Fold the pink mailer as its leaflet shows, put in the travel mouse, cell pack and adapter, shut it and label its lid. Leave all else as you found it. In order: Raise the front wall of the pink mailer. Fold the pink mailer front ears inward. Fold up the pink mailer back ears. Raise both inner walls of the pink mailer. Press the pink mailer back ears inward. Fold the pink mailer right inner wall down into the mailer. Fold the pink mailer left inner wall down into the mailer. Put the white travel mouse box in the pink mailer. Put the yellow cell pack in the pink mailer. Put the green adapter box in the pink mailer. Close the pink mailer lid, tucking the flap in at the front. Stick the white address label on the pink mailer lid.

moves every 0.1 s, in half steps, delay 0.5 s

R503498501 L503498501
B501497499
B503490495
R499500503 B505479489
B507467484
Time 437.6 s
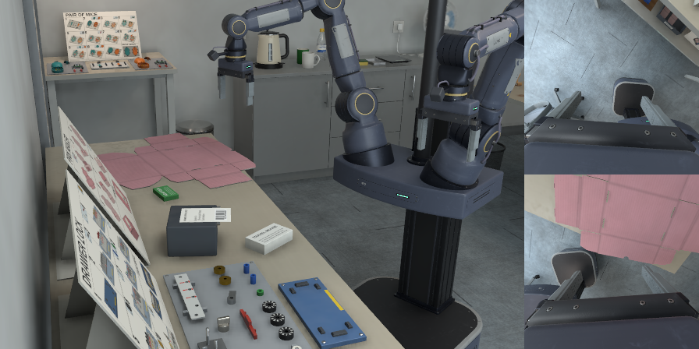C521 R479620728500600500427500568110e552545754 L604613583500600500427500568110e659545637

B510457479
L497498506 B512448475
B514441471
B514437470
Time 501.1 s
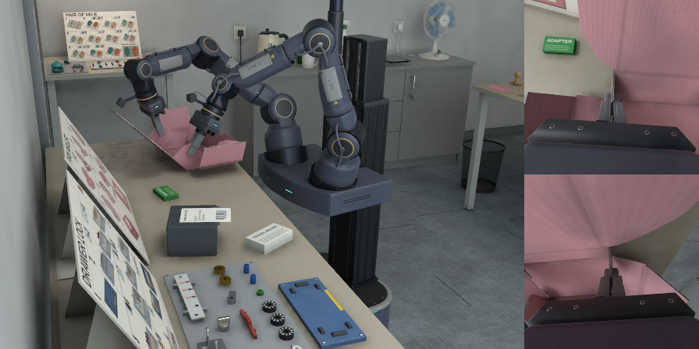C521 R417653743524596514450500587002e450592797 L445652694453584474451500587002e541565701

hold
R505500502496500509500 L508490502
R509500504490500519500 L515478506
R513500507484500529500 L519468510500512496503
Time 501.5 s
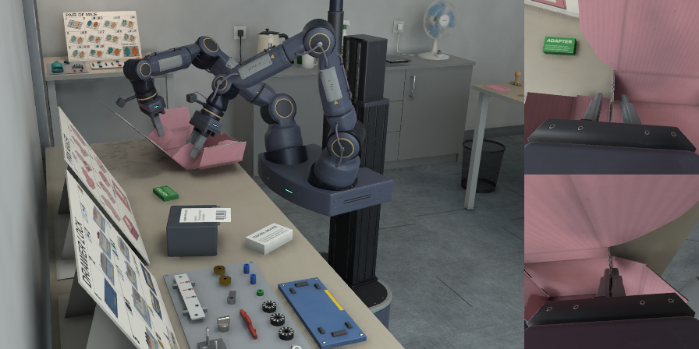C521 R417652743525596514450500587002e450593797 L445653693452584473451500587035e541565701

R514502508482500533500 L520466512499530487514
R516504509481500536500 L521466509496552477500
R516504509481500536500 L521468509496566472525
R516506509481500536500 L519468510497574470500
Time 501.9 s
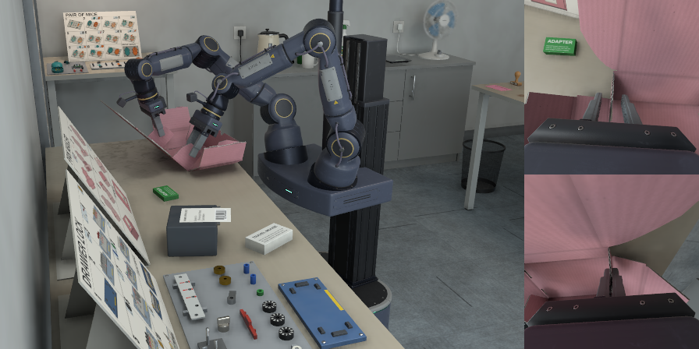C521 R418653743520597511450500587002e452590800 L446651694452584473451500587035e543565701

R515506507481498536500 L523468513496578468537
R515506507482498533500 L527474515495578466500
R514508508483500532500 L529480516495578466540
R511506508485500527500 L532490517496578468540
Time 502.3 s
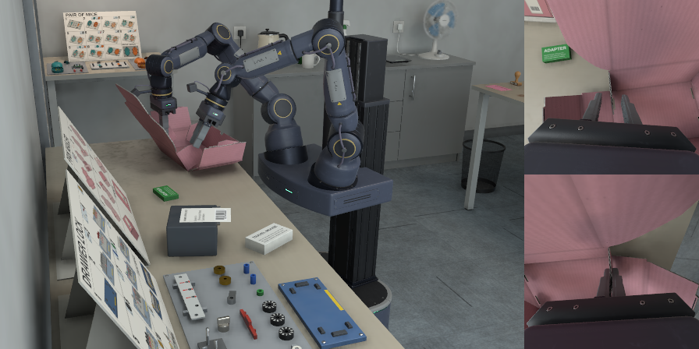C521 R420653744499600500451500587002e460582809 L449645696456588483475506597035e547565696

R509504504489500522500 L535500517496578468534
R505502502493500513500 L535508517496576468500
L533512518496576468500
L526522513496556477500
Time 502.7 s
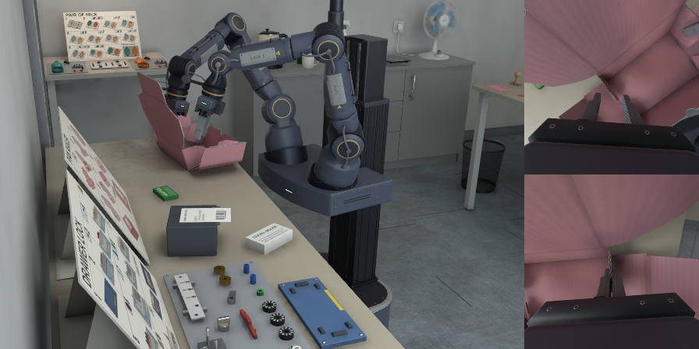C521 R423655746476596487450500587002e473574818 L454639698474596500529508595046e547567690

L513532507498526488500
L505534502
L502526499500500500500
L502516499
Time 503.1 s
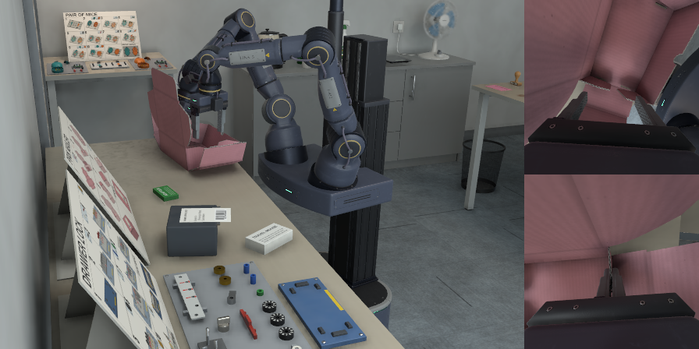C521 R424656747464591480451500587002e480571821 L461639702498600506575498566088e540570687

R503500501501500502528 L502514499
L503512501
hold
L503512501
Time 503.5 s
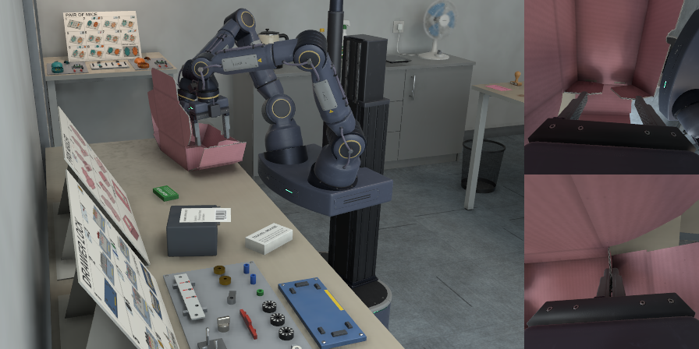C521 R424656747465591480451500587002e481571821 L463645703508600504586492551088e534572687

hold
hold
R500496500 L503512501500500500494
R509476504
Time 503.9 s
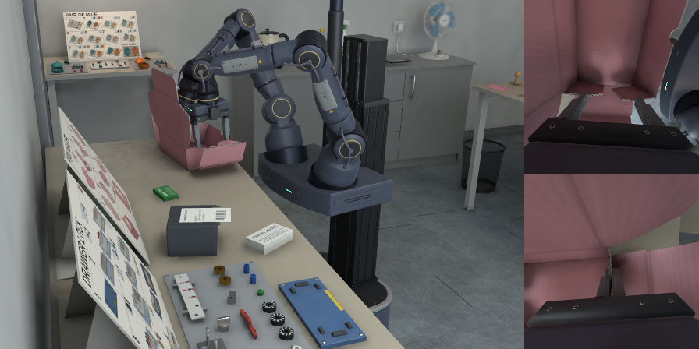C521 R424656747464591480451499587002e481571821 L463646703507600504586492551087e534572686

R519446510 L503514501500500500487
R527426517497500499500 L501514502498500501500
R525420521495500498500 L498516505498500501482
R516426530489500497500 L495514507
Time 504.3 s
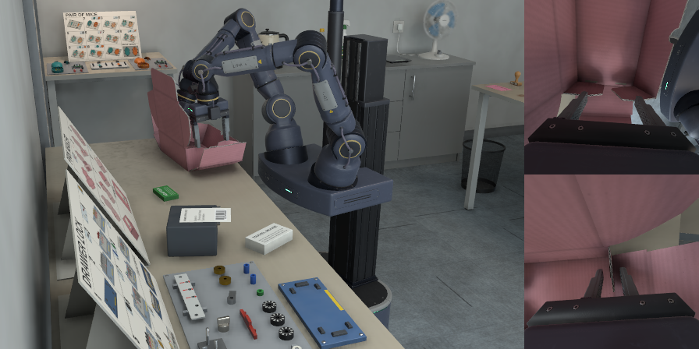C521 R424656747464591481451499587030e481571821 L462646703507600504586492551087e534572686

R504430541484502495500 L494512510499500503500
R488444552481502494500 L491514509497500504500
R474458560482500496500 L491516509497500506496
R462474564482500496500 L490516508497500506500
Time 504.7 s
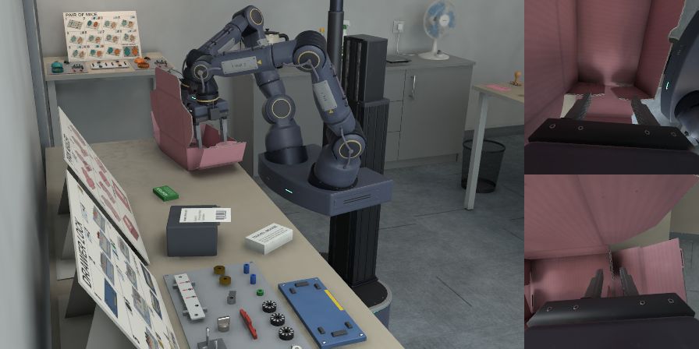C521 R428646749464591479451500587030e488568823 L462647703507600504586492551069e534573686

R455484568481502494500 L493516508497500506500
R451492568481502494500 L496516505497500504500
R451498565481500494500 L497516504496500502500
R454514553481500494500 L499516503498500501500
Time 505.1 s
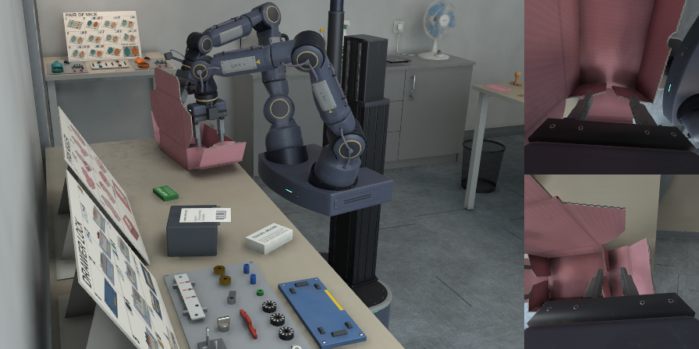C521 R427632758467589469452512587030e503565827 L460647704505600503586495551063e533573687

R457536537481502494500
R469554515482502496500 L504514500
R485564493482502496500
R495550482487500498500
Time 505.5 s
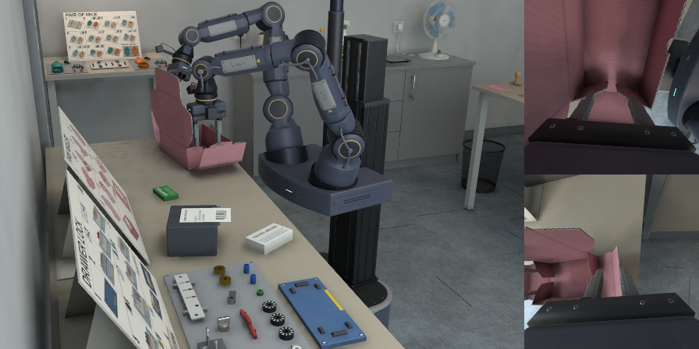C521 R418630772470585458453525585030e507565826 L458648706500600500586500551063e533572688

R500528488
R502506495498500501500
hold
hold
